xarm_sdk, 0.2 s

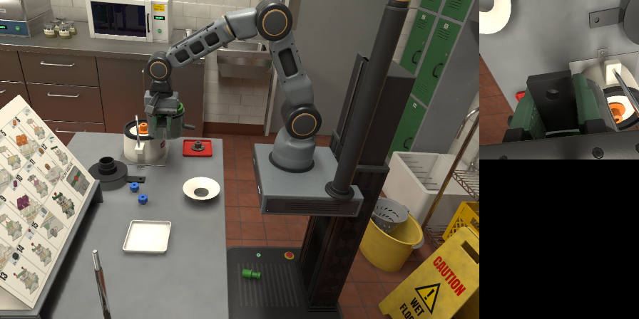R 494 6 1033, -1 1 -100, 100 0 -1, 30. Base. Camera 356 991 1555, -10 -84 -54, -99 6 9
arm.set_servo_cartesian([493.6, 6.2, 1032.8, -179.4, -0.7, 90.3])
arm.set_gripper_position(267)
base.move(0.0, 0.0, 0.0)

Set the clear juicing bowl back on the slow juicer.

arm.set_servo_cartesian([513.3, -23.3, 1057.6, -179.5, 0.1, 90.3])
arm.set_gripper_position(0)
